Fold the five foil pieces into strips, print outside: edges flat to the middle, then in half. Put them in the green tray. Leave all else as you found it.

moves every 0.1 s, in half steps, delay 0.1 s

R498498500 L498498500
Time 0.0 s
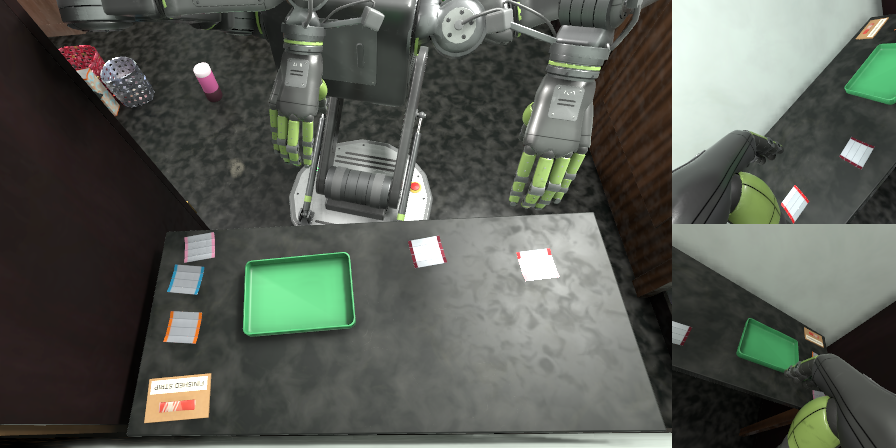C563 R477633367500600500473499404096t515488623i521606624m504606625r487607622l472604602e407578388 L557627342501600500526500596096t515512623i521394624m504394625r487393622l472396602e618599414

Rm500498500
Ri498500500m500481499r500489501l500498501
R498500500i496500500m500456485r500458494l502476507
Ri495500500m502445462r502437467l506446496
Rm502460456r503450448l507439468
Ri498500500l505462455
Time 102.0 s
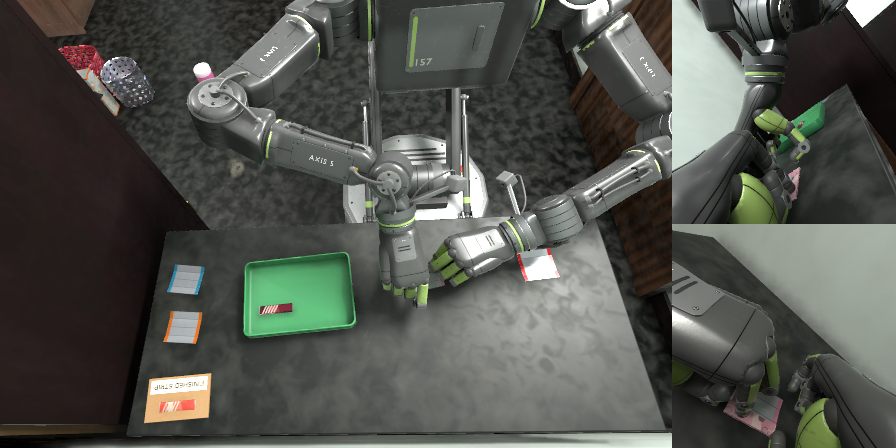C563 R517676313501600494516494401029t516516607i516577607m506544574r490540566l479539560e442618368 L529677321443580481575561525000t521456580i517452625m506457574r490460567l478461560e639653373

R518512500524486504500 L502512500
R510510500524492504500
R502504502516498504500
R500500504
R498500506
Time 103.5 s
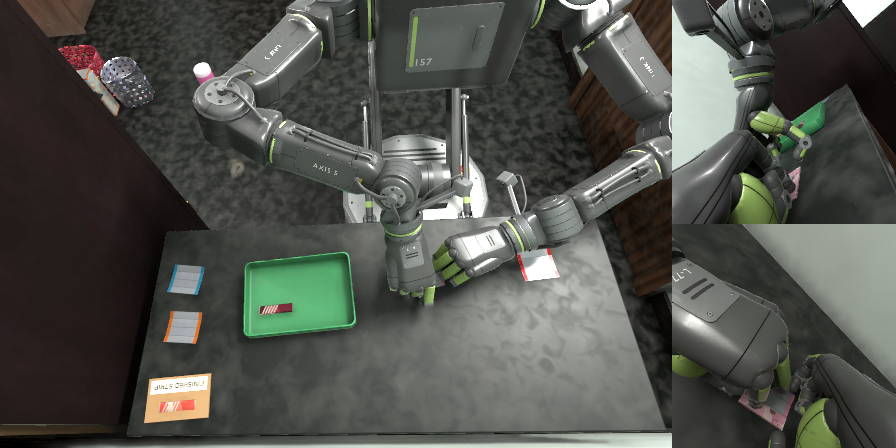C563 R519677316497599512522512403030t516516607i516578607m506544574r490540566l479539560e445616366 L529677321442579481575561525000t521456580i518451625m506457574r490460567l478461560e639654373

R498494508
R498496508 Li500502499
R498498508 Li501506497
R498500508 Li500503499
R498500510 Li501509497
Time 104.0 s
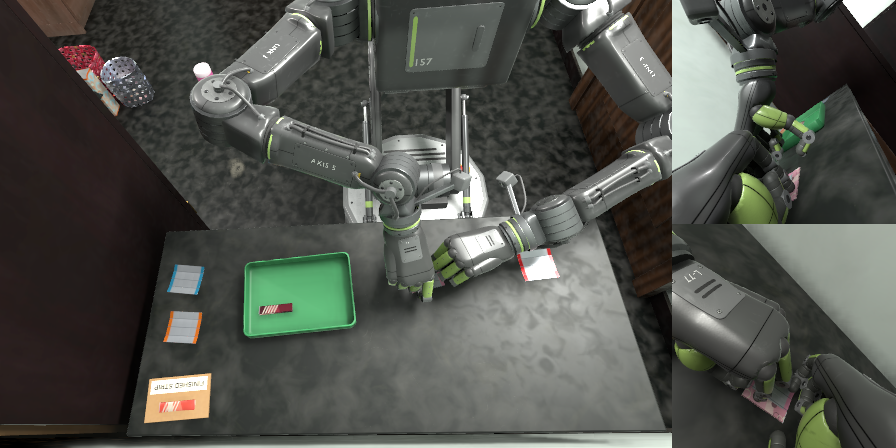C563 R518676318497599512522512403030t516516607i516578607m506544574r490540566l479539560e444615367 L529677321442579481575561525000t521456580i517451624m506457574r490460567l478461560e639654373

R498500510 Li501505498
R498502508 Li501508497
R498504506 Li502509496
R498506506
R498510506 Li502510496
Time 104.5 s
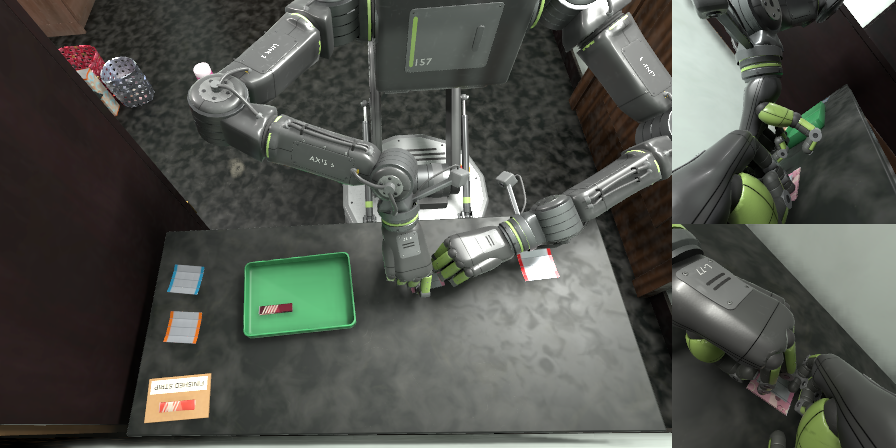C563 R518677320497599512522512403030t516516607i516578607m506544574r490540566l479539560e443616368 L529677321442579481575561525000t521456580i517452624m506457574r490460567l478461560e639654373

R500514504
R500520502 Li501511495
R502528502502500500500 Li501513494
R500534504 Li502512494
Ri499503504
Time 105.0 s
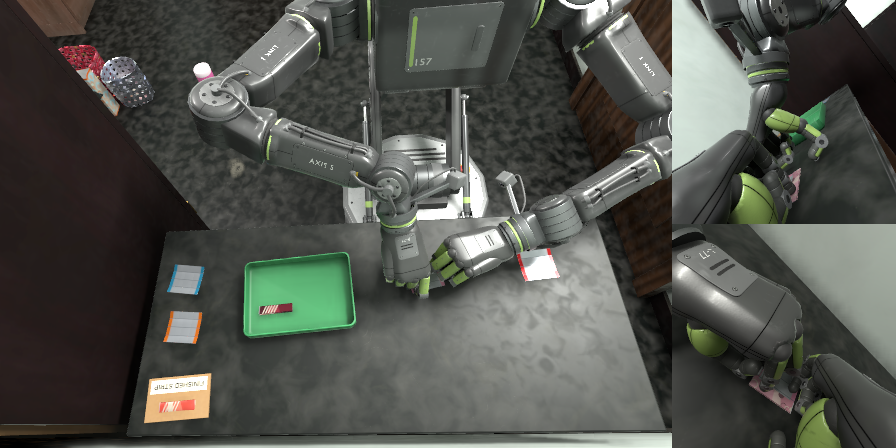C563 R518679320498599510522510403028t516516607i517575604m506544574r490540566l479539560e443618368 L528676321442579480575561525000t521456580i518454624m506457574r490460567l478461560e639654373

R500528508i499504506
Ri499505507 Li502510495
Ri498506507
Ri498507507
Ri498508507
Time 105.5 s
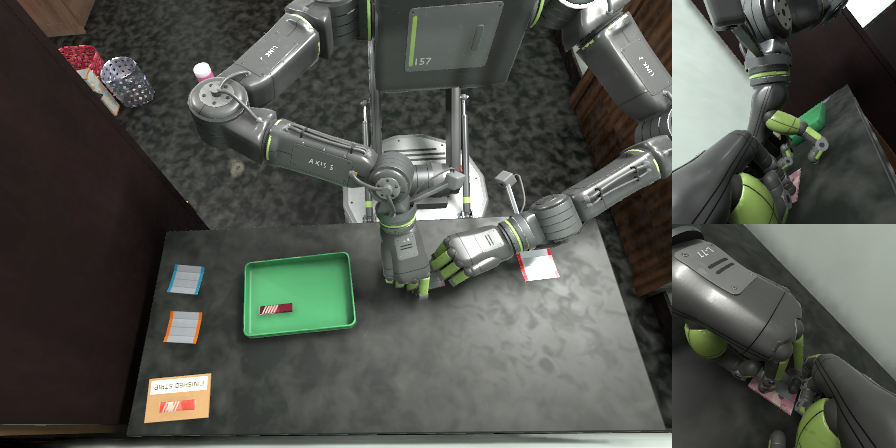C563 R518680319499600508522508403028t516516607i517574604m506544574r490540566l479539560e442618368 L528676321442579480575561525000t521456580i518455623m506457574r490460567l478461560e639654373

Ri498508508
Ri498509508
Ri498510507
Ri498511507
hold
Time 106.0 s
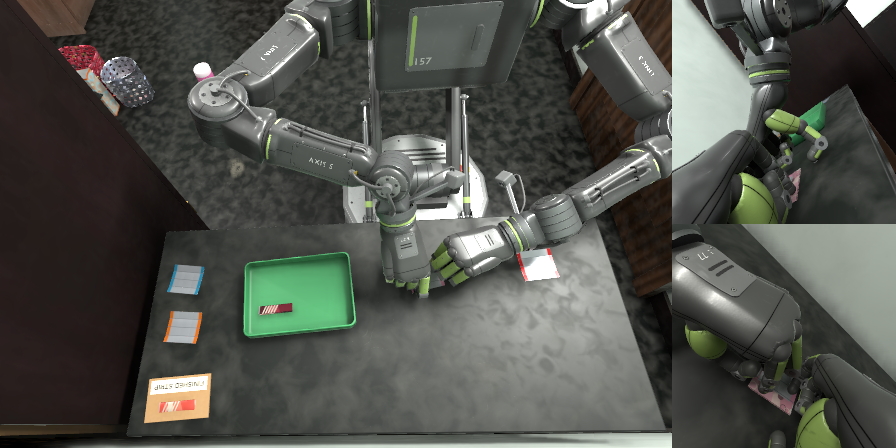C563 R518679320499600508522508403028t516516607i517574606m506544574r490540566l479539560e442618368 L528676321442579480575561525000t521456580i518455623m506457574r490460567l478461560e639654373

Ri498512507 L502506498
L502492498
Ri498513506 L504486498
L506484498
Ri498514506 L508490486500494500500i498492504
L510498470500486500500i498490505
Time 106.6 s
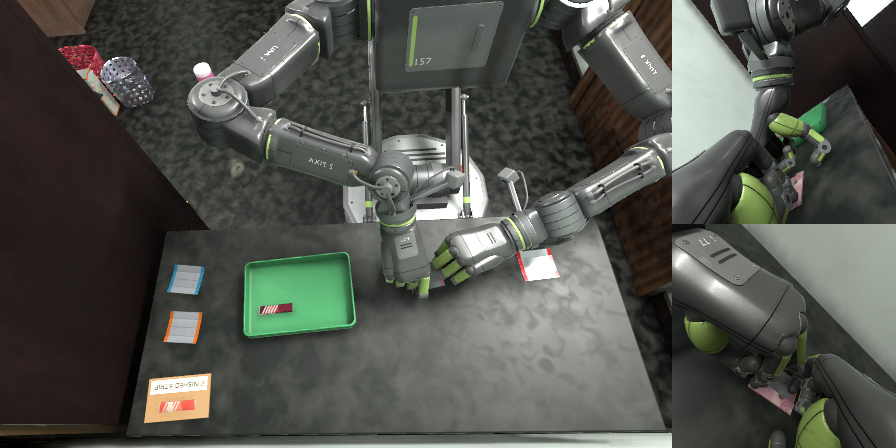C563 R518679320499600508522508403028t516516607i517574606m506544574r490540566l479539560e442618368 L529674321443580481576560526000t521456580i519464619m506457574r490460567l478461560e639652373

Ri498514506 L508506470500486500500i498490505
Ri498514506 L500512484500494500500e498492496
Ri498515506 L500522496
L502526498
R500522506 L504522500
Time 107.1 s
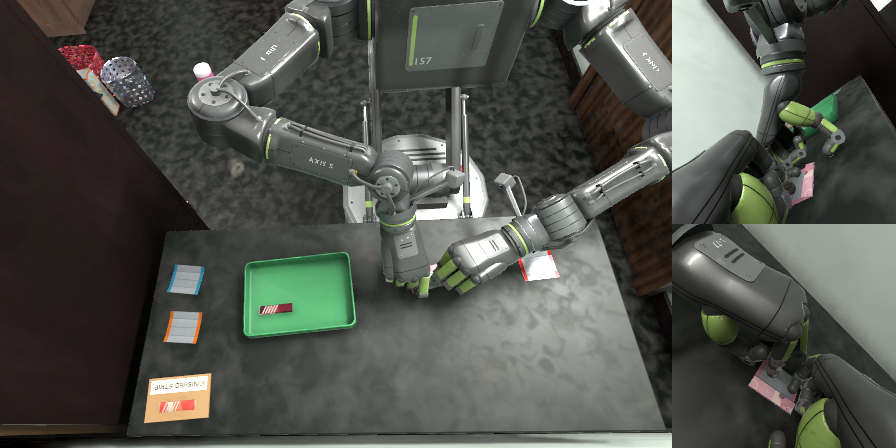C563 R518679320499600508522508403028t516516607i516575606m506544574r490540566l479539560e442618368 L530676316445580477574560531000t521456580i517453624m506457574r490460567l478461560e639650372

R500508504i498515506 L504516500
R500498500 L502516498
R500492498i498513504
R502490494496498500500 L500512498
R504492490486494496500i499504500e492496506 L500508498
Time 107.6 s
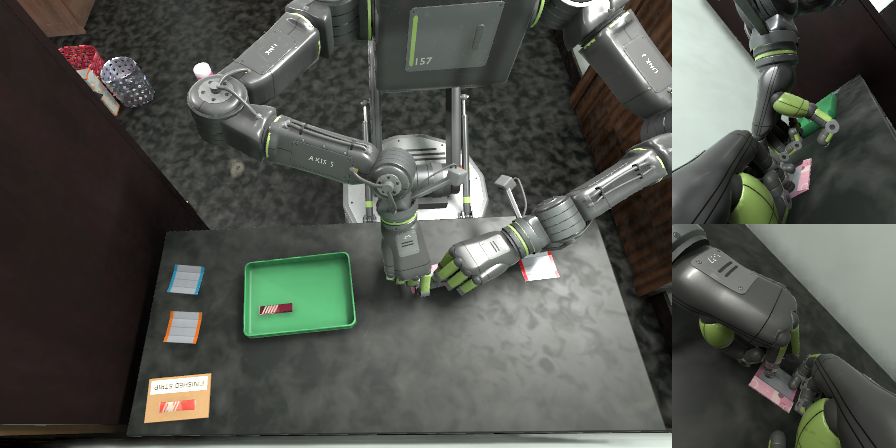C563 R518677321498599511522511403033t516516607i515585611m506544574r490540566l479539560e442617368 L531677317444579476573561531000t521456580i517451625m506457574r490460567l478461560e639651373

R506494484480488494500i501496499 L498508500
R508498480480482494500i502490497 L498508500i500502499
R508500486488484496500i502490497 L500508500
R504500494i501493497
hold
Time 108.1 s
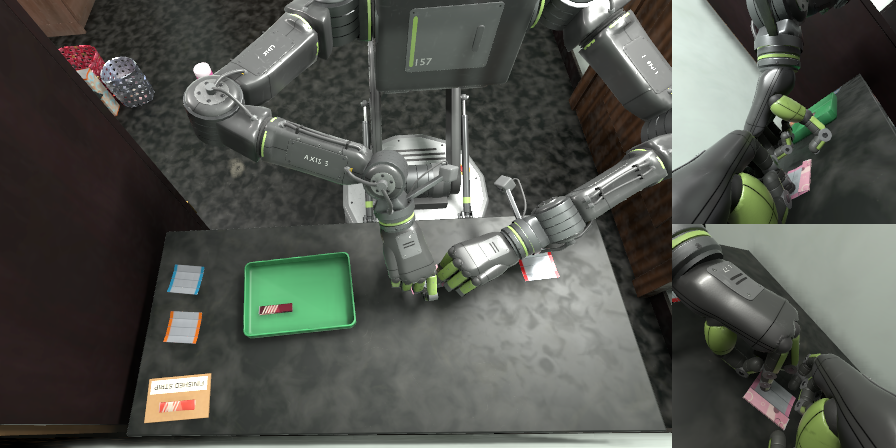C563 R519676316501600497533496406031t516516607i516581609m506544574r490540566l479539560e440618370 L530677316444580477573560531000t521456580i517453624m506457574r490460567l478461560e639650372

hold
R498498498498502500500 L500502500
R496498492498506500500 L498494500
R496496490498506500500 L502486500
R496496492498506500500 L504480506i500499500
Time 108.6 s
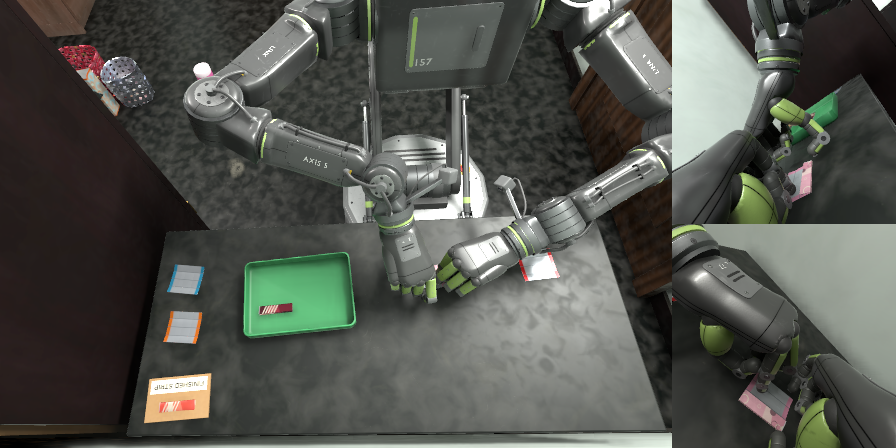C563 R519676314501600496531495405030t516516607i516578607m506544574r490540566l479539560e440618370 L530676316445580477574560531000t521456580i518454624m506457574r490460567l478461560e639650372

R496496494498506500500 L500484522500498500500i500499500
R496496494498506500500 L492496536500496500500
R496496492498506498500 L488506528500496500500i500499500e504500502
R496496492498506498500 L490514512
R498498496 L494514502i500499500
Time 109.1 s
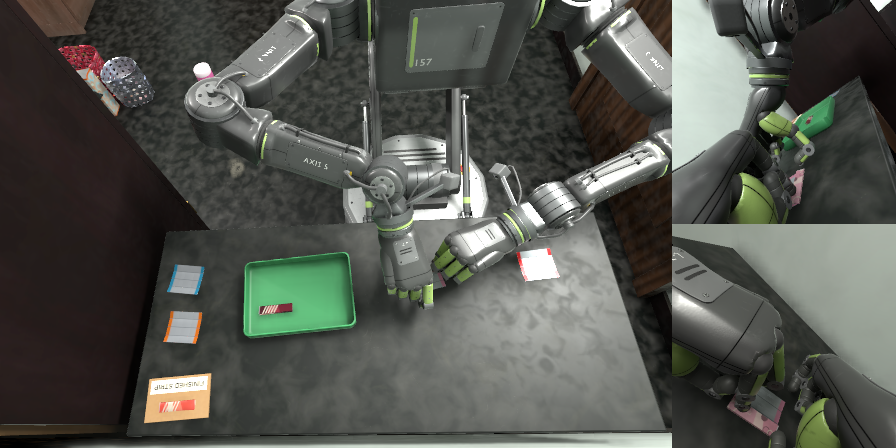C563 R518676312502600494526493404030t516516607i516578607m506544574r490540566l479539560e440619369 L529675321446580476573560533000t521457580i518455623m506457574r490460567l478461560e641648372

L500514500
L502512502
L502512502
Li499498501
hold
Li499497501
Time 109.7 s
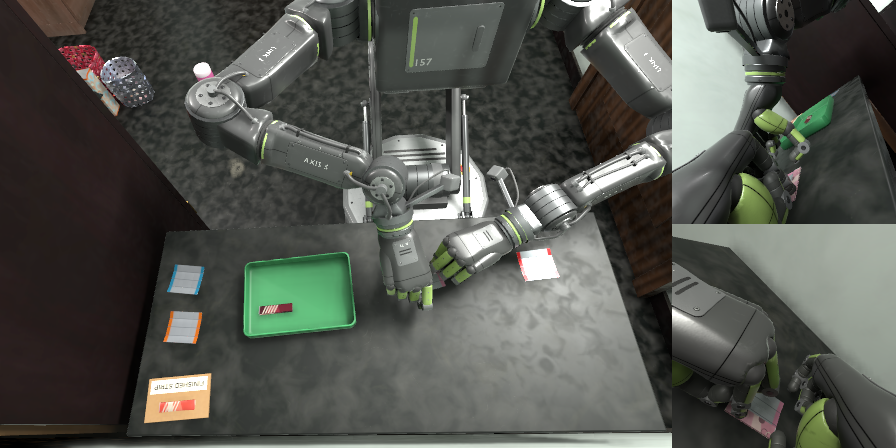C563 R518676311502600493525493403030t516516607i516578607m506544574r490540566l479539560e440619369 L529676321445580476573560533000t521456580i517454624m506457574r490460567l478461560e641649372

Li499497501
R500500500502502502500 Li499497501
R506506502512500504500 L500512500
R512512504522498506500
R510510502524498506500 L500512500
R504508502522500506500
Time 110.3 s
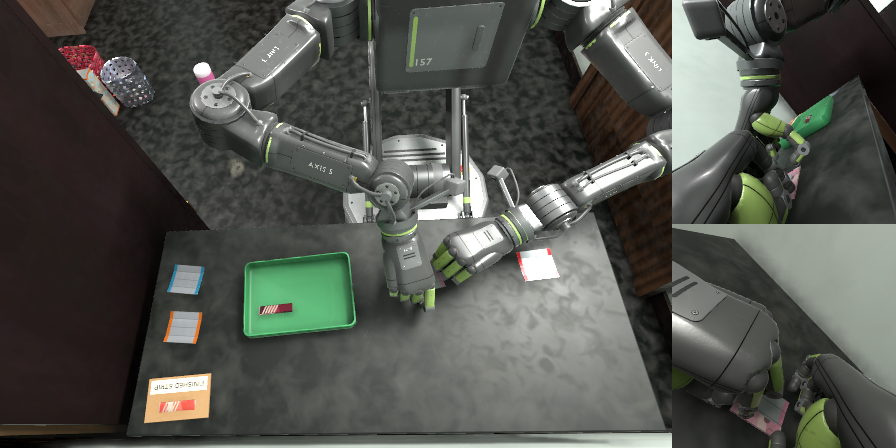C563 R519678312499600504526505403030t516516607i516578607m506544574r490540566l479539560e445618366 L529677321445580476573560533000t521456580i517452625m506457574r490460567l478461560e641649373

R498502506512500504500
R496498510e498490502
R496500512 L498512500
R496500512
R496498508
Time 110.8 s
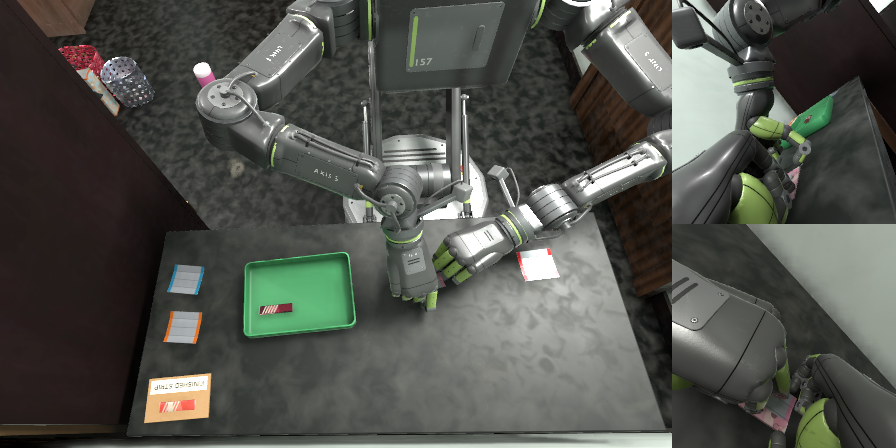C563 R519678314496599512525512404030t516516607i516578607m506544574r490540566l479539560e446617366 L529677321445580476573560533000t521456580i517451625m506457574r490460567l478461560e641649373

R496494504
R498494502i500498500
R500492504 Li500503499
R500492504i500499500
R500492504 Li500504499
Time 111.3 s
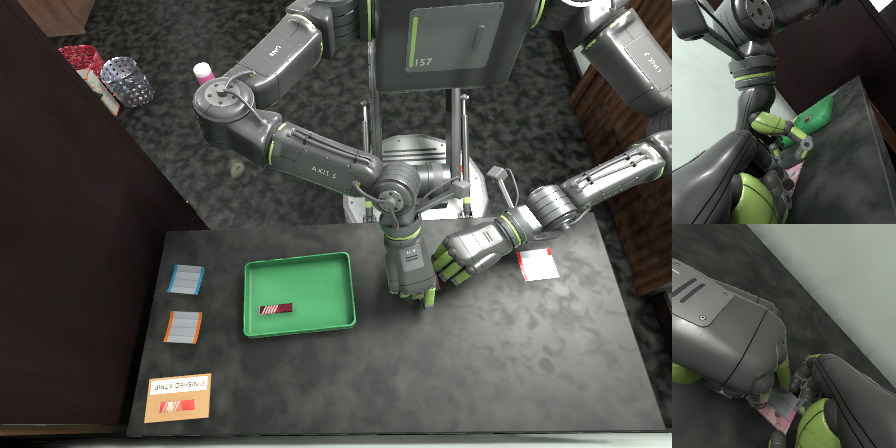C563 R519678315496599512525512404029t516516607i516578607m506544574r490540566l479539560e445616366 L529677321445580476573560533000t521456580i516447626m506457574r490460567l478461560e641649372

R498492506
R498492508
R498494508 Li501506498
R498496508 Li501507498
R498498508
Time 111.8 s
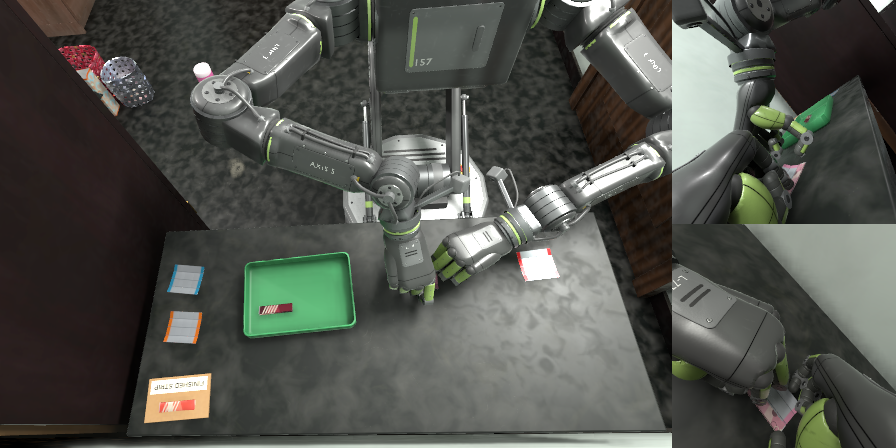C563 R518676316497599512525512404029t516516607i516578607m506544574r490540566l479539560e444615367 L529677321445580476573560533000t521456580i516447626m506457574r490460567l478461560e641649372

R498498508
R498498508 Li501508497
R498500508 Li501509497
R498502508
R498504508
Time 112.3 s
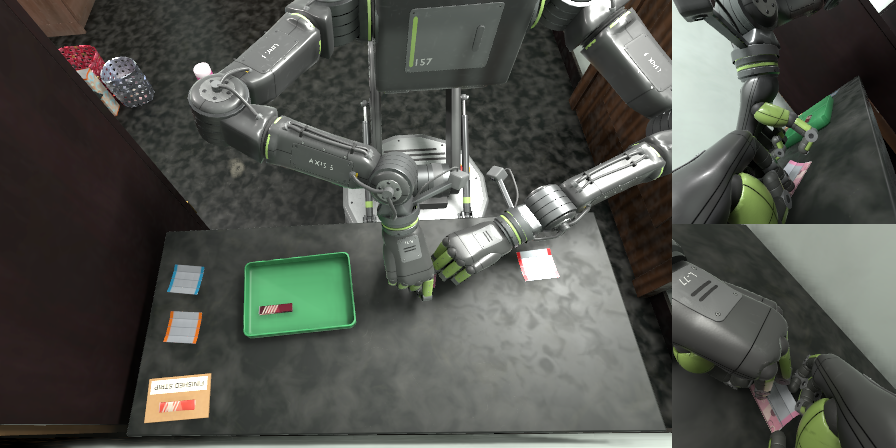C563 R518676318497599512525512404030t516516607i516578608m506544574r490540566l479539560e443615368 L528677321445580476573561533000t521456580i517450625m506457574r490460567l478461560e641649372

R498506508 Li501509497
R498508508i500498500
R500514508
R500520506i500496501
R502530506 Li501508497
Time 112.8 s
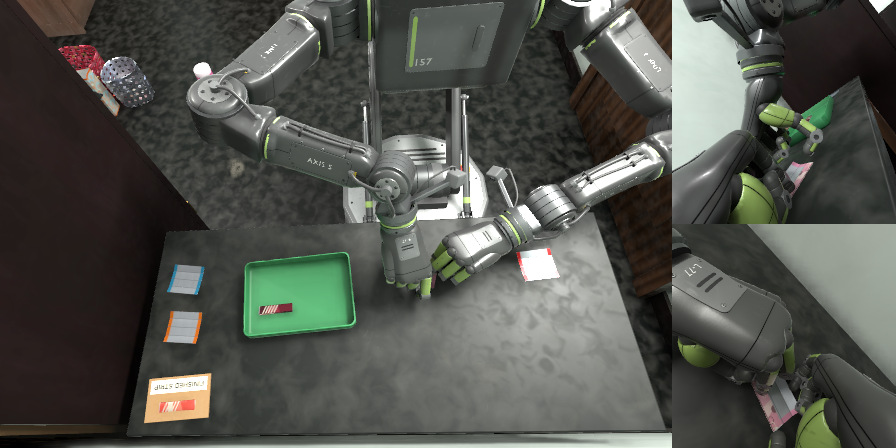C563 R517677319497599511525512404031t516516607i516580608m506544574r490540566l479539560e442616368 L528677321444580476573561533000t521456580i517452625m506457574r490460567l478461560e640649372

R502534504
R502534508i500498502
Li501505498
Ri499500504
Ri499501505
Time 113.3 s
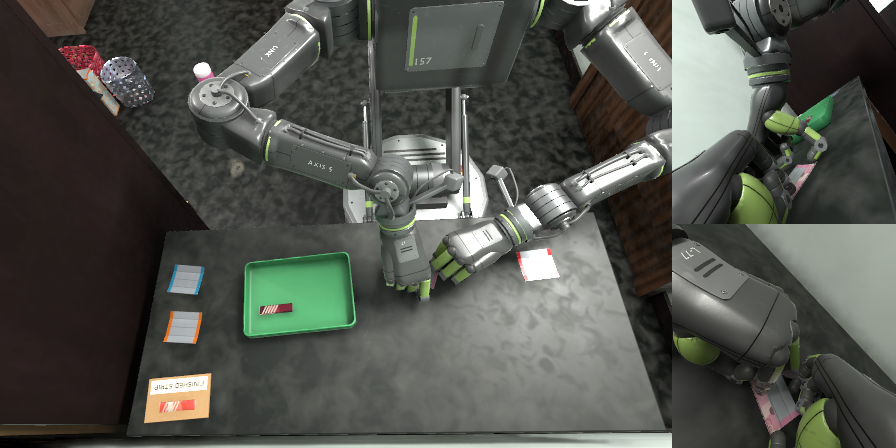C563 R517680318498600508525508403028t516516607i517575605m506544574r490540566l479539560e442618368 L528676321445580475573561533000t521456580i518455624m506457574r490460567l478461560e641649372

hold
Ri499502506
Ri499503506
Ri499503506 Li500503498
Ri499504506
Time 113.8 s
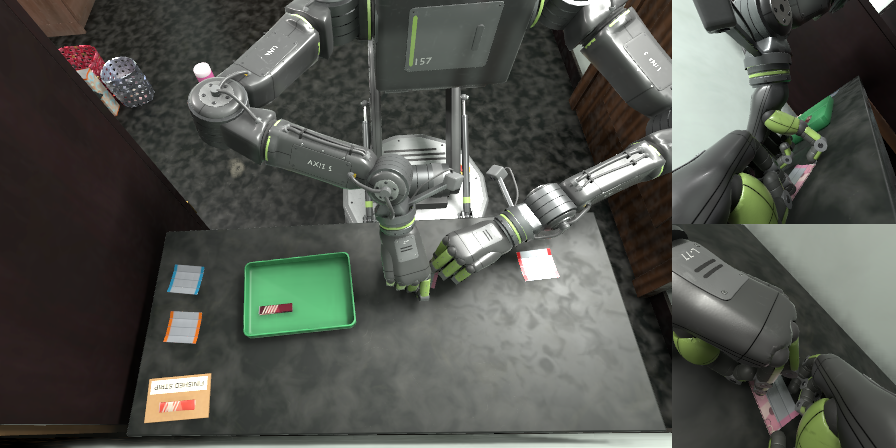C563 R517679318498600508525508403028t516516607i517575605m506544574r490540566l479539560e442618368 L528676321445580475573561533000t521456580i518455624m506457574r490460567l478461560e641649372

hold
Ri499505507 Li500499500
hold
Ri498506507
Li500501499
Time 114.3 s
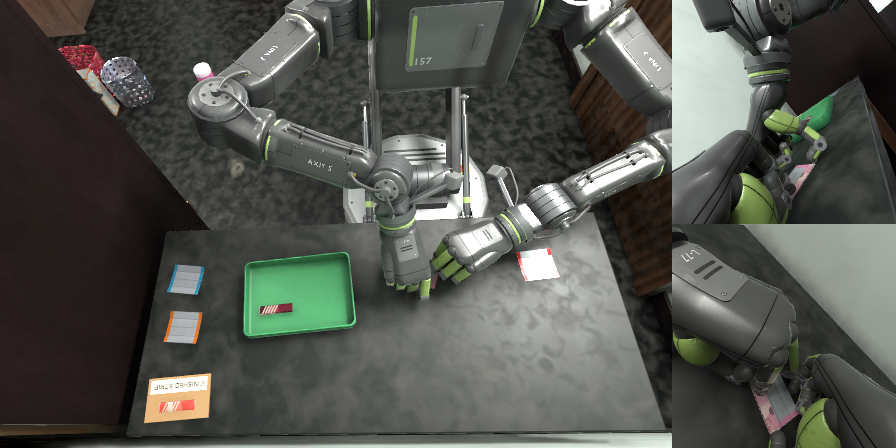C563 R518679318498600508525508403028t516516607i516575606m506544574r490540566l479539560e442618368 L528676321445580475573560533000t521457580i518454624m506457574r490460567l478461560e641649372

Ri498507507
Ri498508507
Li500501499
Li500500499
Ri498509506 L502510498
L500500498i500499500
L500488498
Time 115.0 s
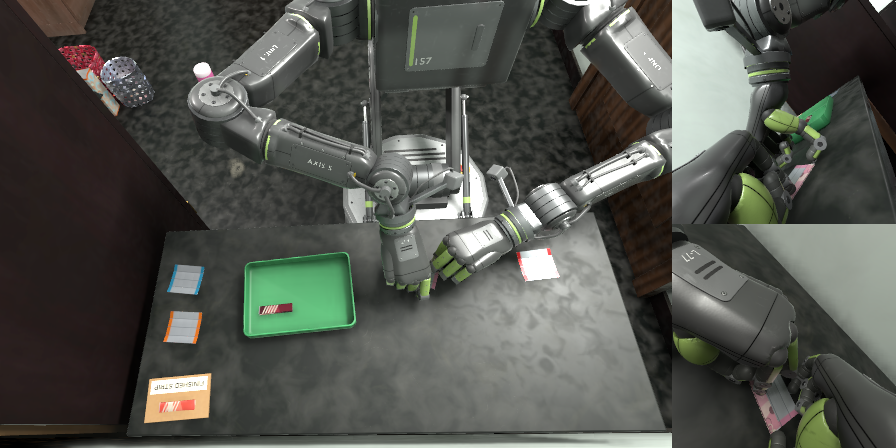C563 R518679319498600508525508403029t516516607i516576607m506544574r490540566l479539560e442618368 L529676321445580476573560533000t521457580i518454624m506457574r490460567l478461560e641648372

R500534510510498504500i498510506 L500482498i500498500
L504484494i499496501
L512494476500498500500
Ri498510506 L514502462i500498501
Ri498510506 L506508472i500498501
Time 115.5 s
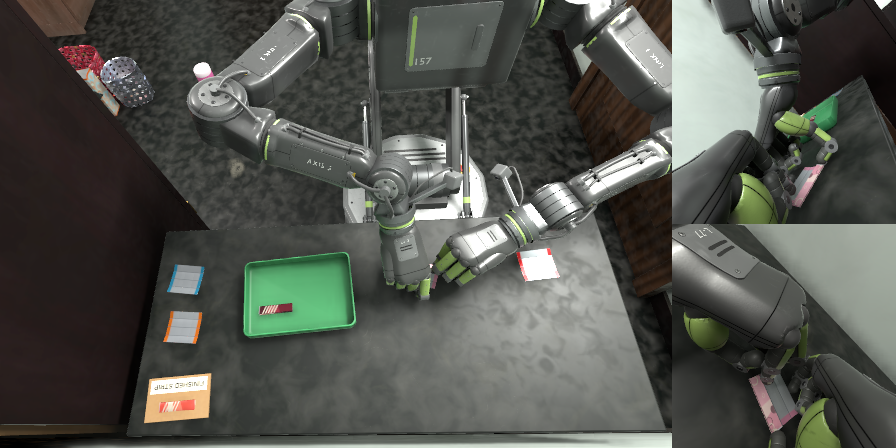C563 R518679319498600508525508403029t516516607i516576607m506544574r490540566l479539560e442618368 L530674318446580475573560533000t521457580i518454624m506457574r490460567l478461560e641646372

Ri498511506 L500516488
L500524498
R500530508 L504524500
R500518508 L504518502
R502504506i498511506 Li500501500
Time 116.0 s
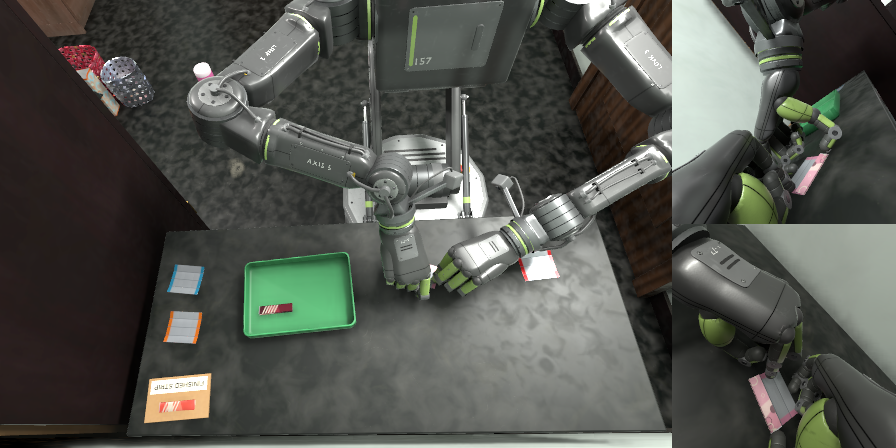C563 R517679319498600508525508404029t516516607i516577607m506544574r490540566l479539560e442618368 L531677316445580475573560533000t521456580i517450625m506457574r490460567l478461560e640647371

R502496502e508486496
R502492498504498502500 L500514498i500503499
R502490492492496498500i499506502 L500510498i500503499
R504492488482492494500i500502500 L500508498i500504499
R508496484480484494500i501494497 L500506500
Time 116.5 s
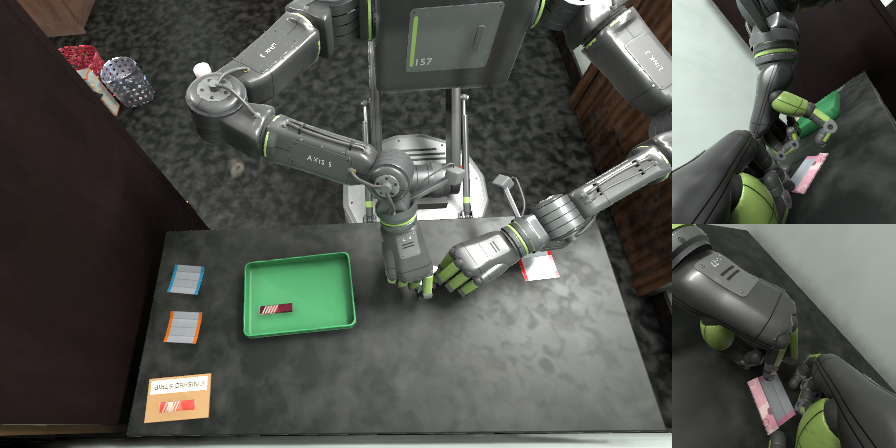C563 R518676318498600506527506404034t516516607i514587612m506544574r490540566l479539560e442616369 L531677316445580475572560533000t521456580i517451625m506457574r490460567l478461560e640647371

R510500480484480494500i502492496 L500508500i500504499
R508500488i501493496
R502498496496496498500
hold
R500498502500500500500
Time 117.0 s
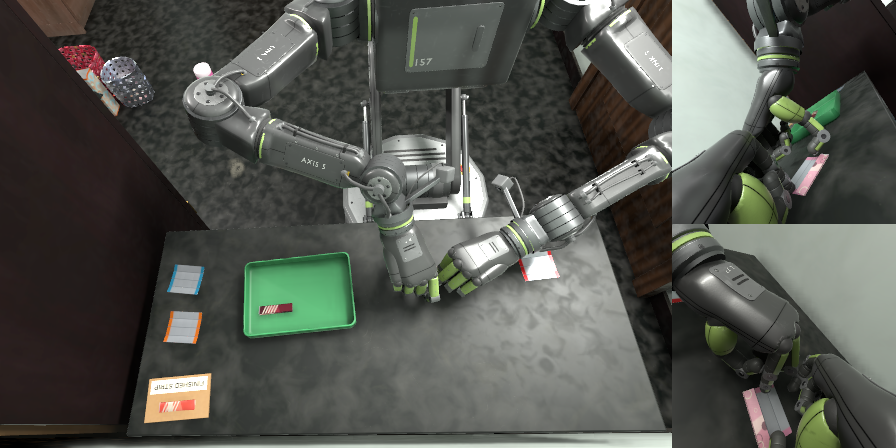C563 R520676315502600496537496407030t516516607i516578607m506544574r490540566l479539560e440618370 L530677316445580475573560533000t521456580i517452624m506457574r490460567l478461560e640646371

hold
hold
R500488500
R500478500 L502510502500498498500i500502499
R498482500500506500500 L502510504500492498500
R496492500498510500500 L500510506500488498500i500501500
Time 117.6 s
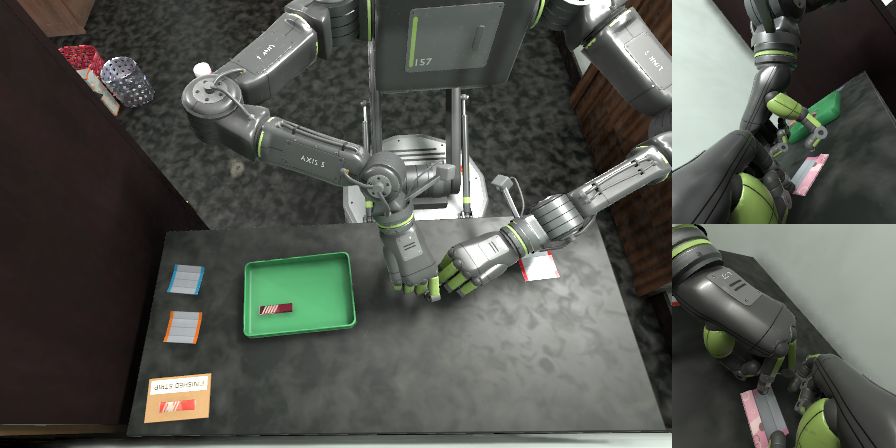C563 R520674315501600496537496407030t516516607i516578607m506544574r490540566l479539560e440617370 L530677316445580475572560534000t521456580i517453624m506457574r490460567l478461560e640646371

R494496500498512500500 L502510504502484498500
R492498500500514500500 L502510504502480498500
R492498500498516500500 L502510506500476498500
R492498500498516500500 L502510506500476500500
R492498498498516500500e504492498 L500510504502476500500
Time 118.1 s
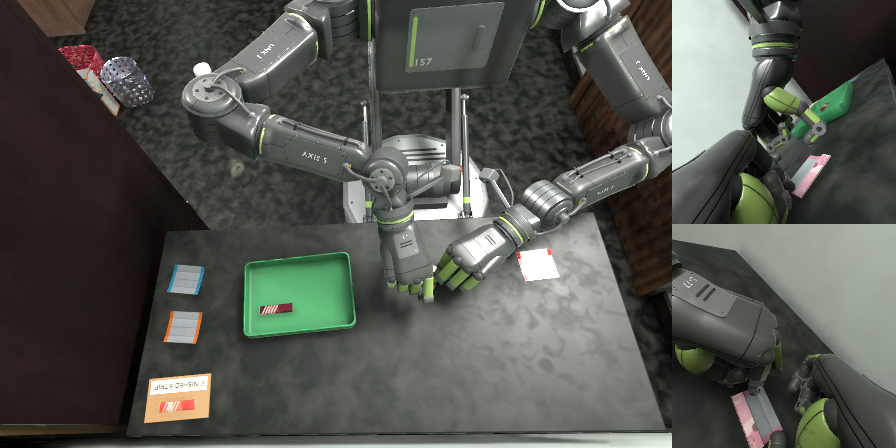C563 R518673314501600495526495403030t516516607i516578607m506544574r490540566l479539560e440617370 L530677316450580467567560544000t521456580i517451625m506457574r490460567l478461560e638661377

R492498498500516500500 L500510504502476498500
R492496500500516500500 L500510506502476498500i500504498
R492496498498516500500 L500510506500476498500
R494498498498512500500 L500510504500480500500
R496498500 L500510504502488500500i501505498
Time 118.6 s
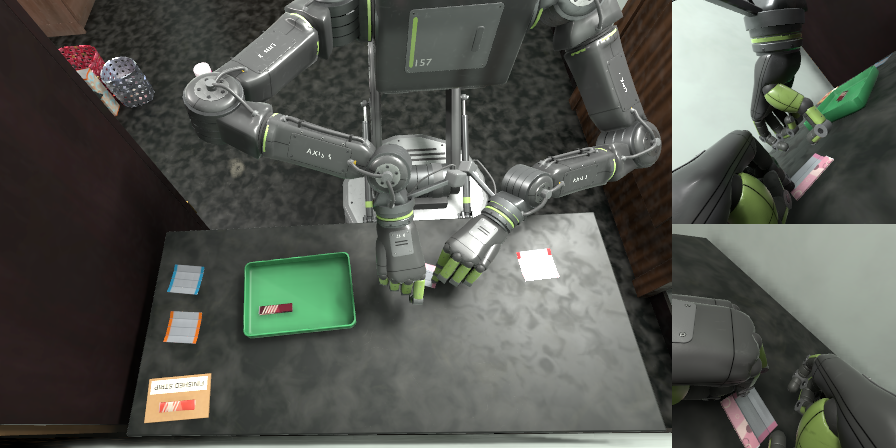C563 R515673313501600493511493401030t516516607i516578607m506544574r490540566l479539560e441616369 L531677317458580457556560557000t521456580i517451625m506457574r490460567l478461560e631674382

R500498502500502500500 L502506504
R500498502 L502496504
L502488502
L502482502i500503498
L500482502500504500500i500503498
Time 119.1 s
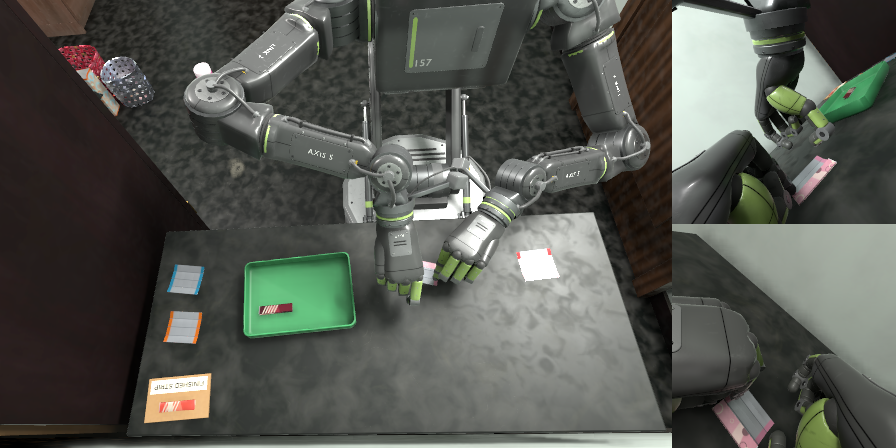C563 R515673313501600493508493401030t516516607i516578607m506544574r490540566l479539560e441616369 L531676317460580456553560560000t521456580i518455623m506457574r490460567l478461560e629676382

L498488502500518500500i500501500
L498496500500528500500i500499500
L500498500500532500500i500498501
L498498500500532500500
L498496500500532500500
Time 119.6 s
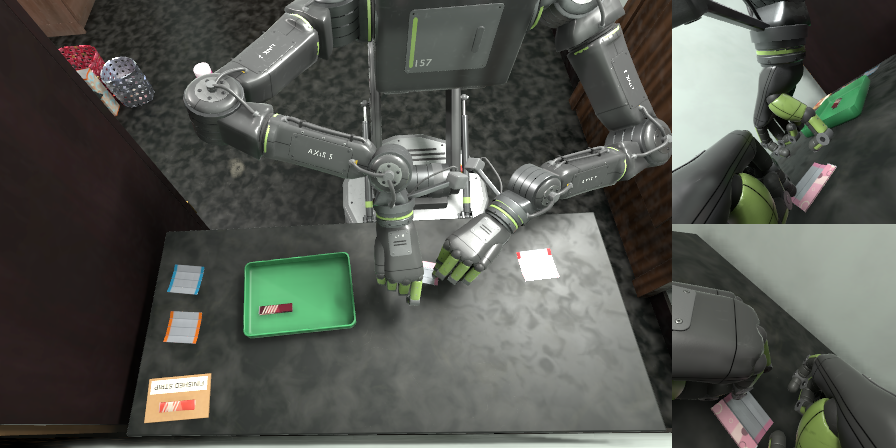C563 R515673313501600493508493401030t516516607i516578607m506544574r490540566l479539560e441616369 L530674318453581463563559550000t521457581i518456623m506457574r490460567l478461560e635667378

L496496502500530500500i499498501
L498496500500526500500i499498501e516416470
L500498500500522500500
L502498498500522500500e496476488
L496498500502526500500i500499500
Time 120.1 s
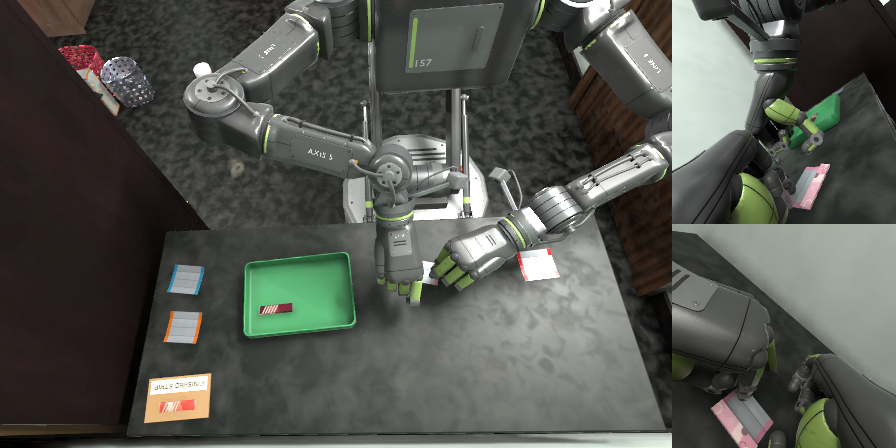C563 R515673313501600493508493401030t516516607i516578607m506544574r490540566l479539560e441616369 L529674317446581476574559532000t521456580i517453624m506457574r490460567l478461560e640647371

R500502502 L492498504502526502500
R500514502 L490506506500516502500
R500518502 L492512504
R500510502 L496514502
L500512502
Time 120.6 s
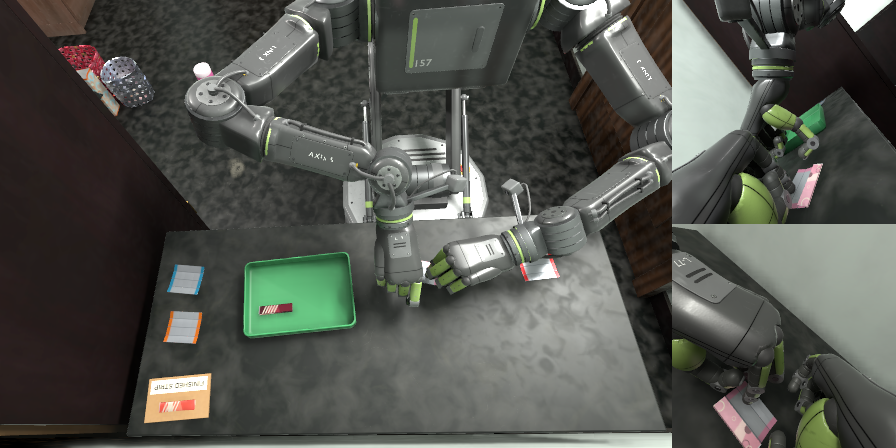C563 R515675313500600493508493401030t516516607i516578607m506544574r490540566l479539560e441618369 L527676317442580485578559521000t521456580i517452624m506457574r490460567l478461560e635654371

L502510504i499497501
L502508504i499497501
L500508502
Li500498501
hold
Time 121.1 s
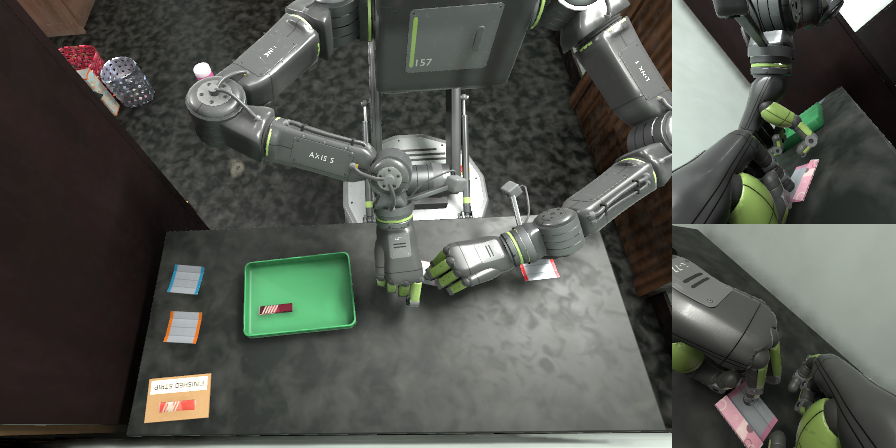C563 R515676313500600493508493401030t516516607i516578607m506544574r490540566l479539560e441618369 L528677318442580485577560520000t521456580i517449625m506457574r490460567l478461560e635655371

Li500501500
Li500504499
Li501506498
R502500502500502500500 L498502502i501506498
R502500504502508500500 L498496502i501506498
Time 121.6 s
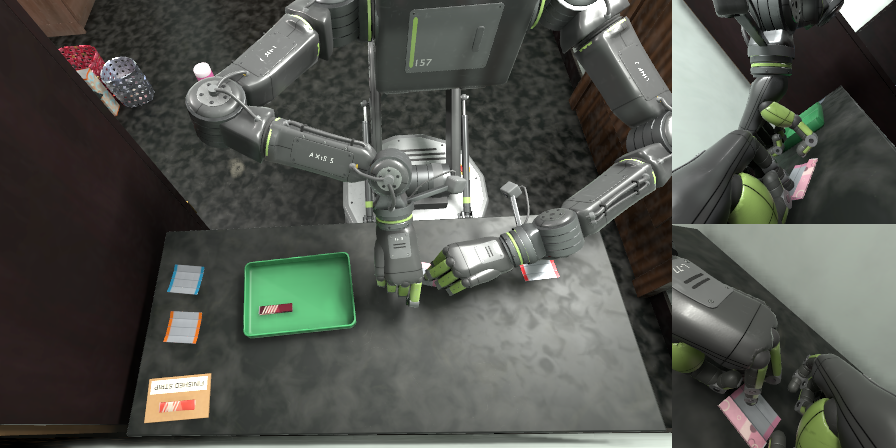C563 R515676313500600493508493401030t516516607i516578607m506544574r490540566l479539560e441618369 L528677317442580485577560521000t521456580i517448626m506457574r490460567l478461560e635655371

R502500506504512500500 L498490504i501506498
R504500508506514500500 L502484504i501506498
R504500508506514500500 L504482502500504500500i501505498
R504500508506512500500 L504488500500514500500i500498501
R504502508504512500500 L502496502500522500500
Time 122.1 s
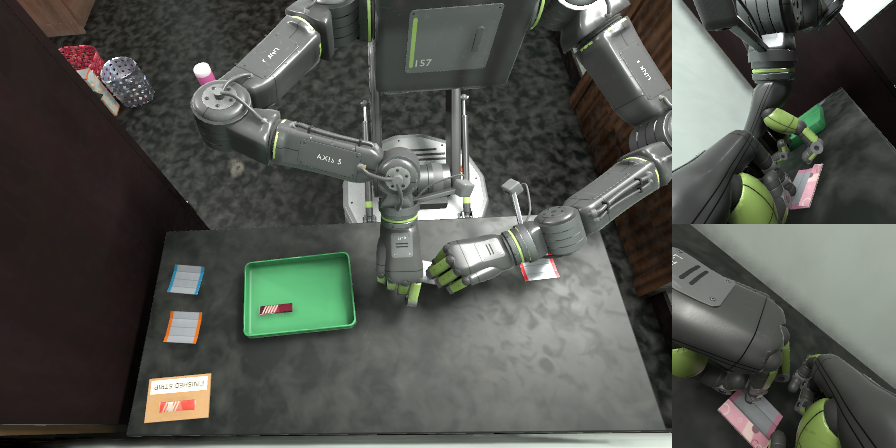C563 R516676315500600497498497400030t516516607i516578607m506544574r490540566l479539560e444618367 L528675317442580486578559520000t521456580i518456623m506457574r490460567l478461560e635654371

R504502508504514500500 L502498502500526500500
R504500508506514500500 L502496502500526500500
R504500508506514500500 L502496502500526500500
R504502508504514500500 L500500502500520500500e476496488
R504502508504512500500 L496506502500510500500
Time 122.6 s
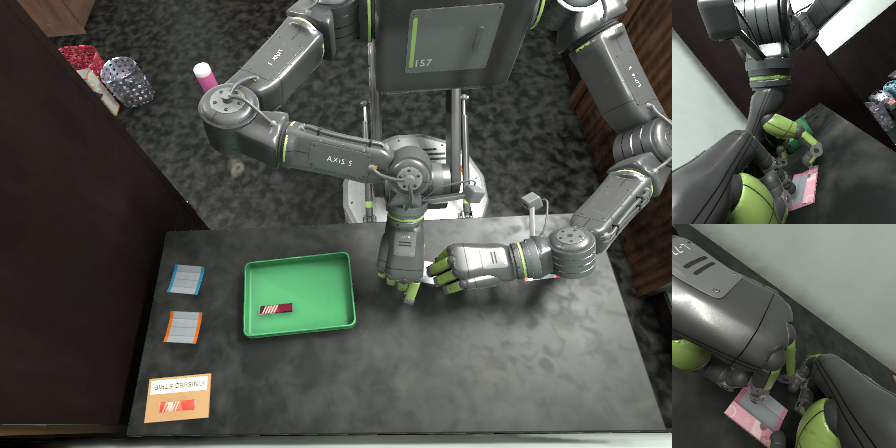C563 R517677317501600502484502401030t516516607i516578607m506544574r490540566l479539560e448618364 L528674318440580500580560500000t521456580i518453624m506457574r490460567l478461560e627657368

R502500508504510500500 L496512502
R502500506504506500500 L498514504
R500500502504502500500 L502512502
R500502500510500498500 L504512502i499499500
R500504502514500496500 L502512502500500500500
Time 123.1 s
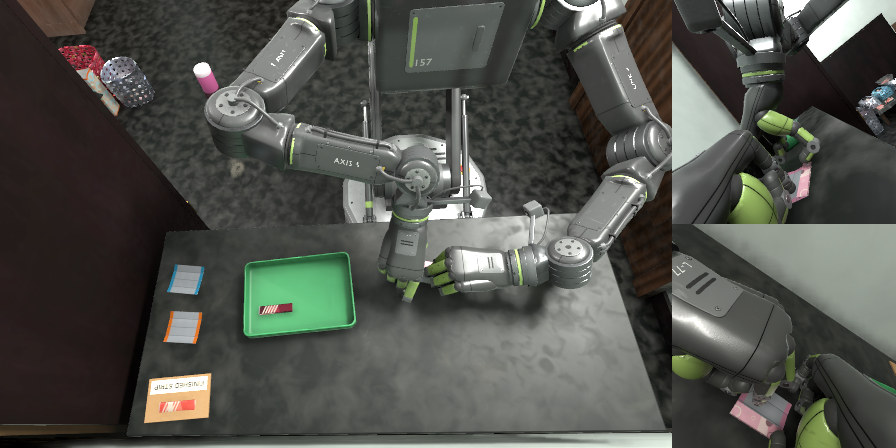C563 R517678318501600506477506403030t516516607i516578607m506544574r490540566l479539560e449618364 L528677318440580502580560498000t521456580i518452625m506457574r490460567l478461560e626658368

R502502508510500498500
R502500512
R502500514 Li500499500
R502500512
R502498508i500499501e502490500
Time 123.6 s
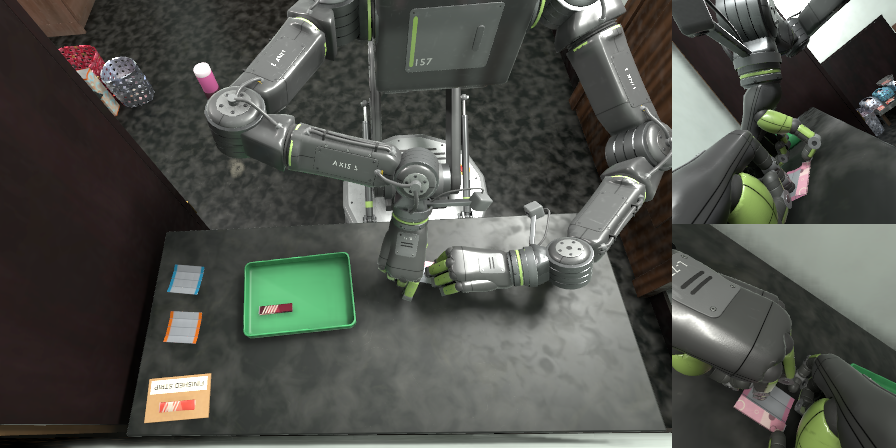C563 R518678320503599512478513403030t516516607i516578607m506544574r490540566l479539560e449619364 L528677318440580502580560498000t521456580i517451625m506457574r490460567l478461560e626658368

R500496504e502492500
R500492502
R500492502
R500492504
R500492504
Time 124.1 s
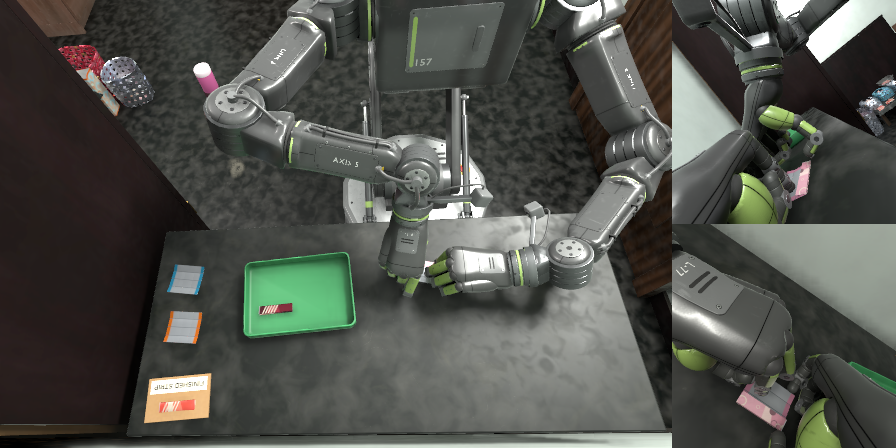C563 R518678321503599513478513403029t516516607i516577608m506544574r490540566l479539560e449617364 L528677318440580502580560498000t521456580i517451625m506457574r490460567l478461560e626658368

R502492506
R502492508
R502494508i500500499
hold
R500500500
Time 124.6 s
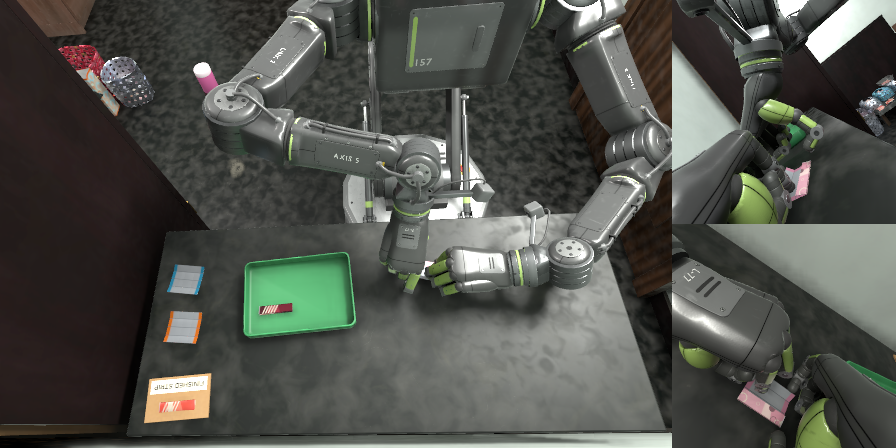C563 R518676322503599512478513403030t516516607i516578607m506544574r490540566l479539560e449616364 L528677318440580502580560498000t521456580i517452625m506457574r490460567l478461560e626658368

R498502494 L500508502i499499500
R498502492 L498498502
R498502494 L498488502
R498500496 L504480502
L508476506i499498501
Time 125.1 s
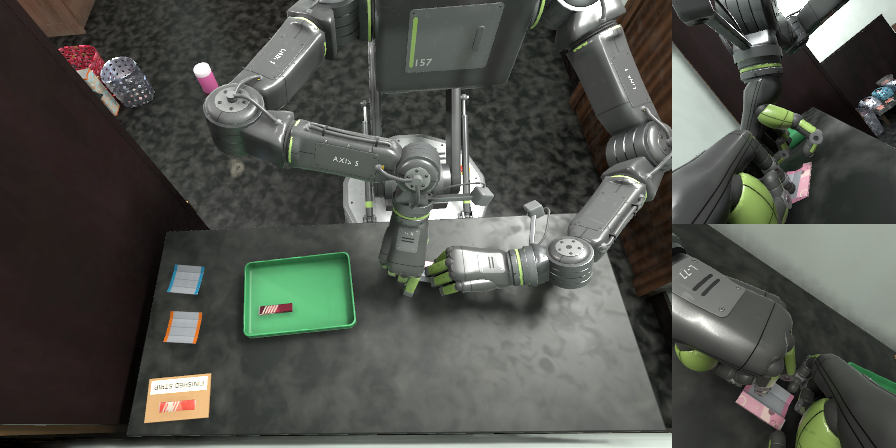C563 R518677321503599513478513403029t516516607i516577607m506544574r490540566l479539560e449617364 L528676318440580502580560498000t521456580i517453624m506457574r490460567l478461560e626658368

R500496502 L506486518i500498501
L500498524i500499500
L494510516
L492516506
L496518502
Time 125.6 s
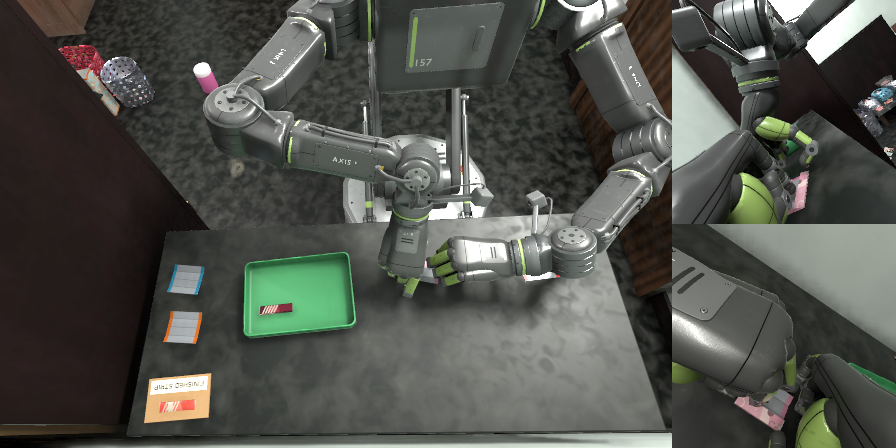C563 R518677321503599513478513403029t516516607i516577607m506544574r490540566l479539560e449617364 L528674322440580502580560498000t521456580i518454624m506457574r490460567l478461560e629658369

L502514502i500498501e502502502
L504512502
L502512502i499498501
hold
hold
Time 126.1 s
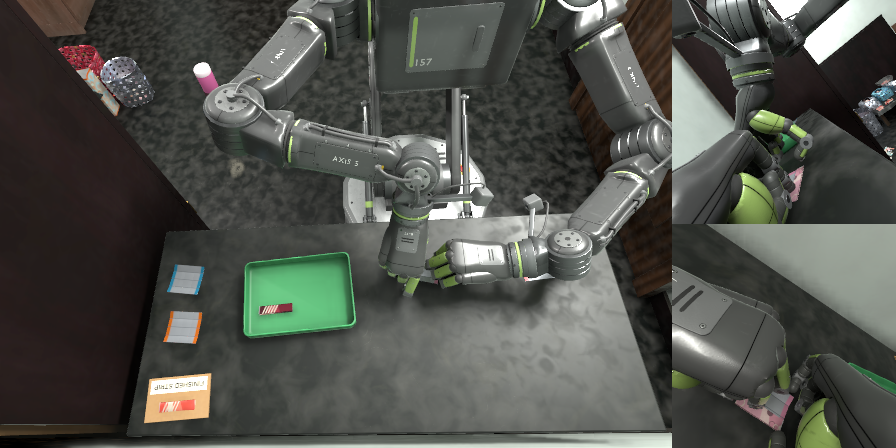C563 R518677321503599512478513403029t516516607i516577607m506544574r490540566l479539560e449617364 L528677322440580501580560498000t521456580i517451625m506457574r490460567l478461560e629658370

R502504500
R504506502 Li500501500
R504504504
R502500504
R500498504
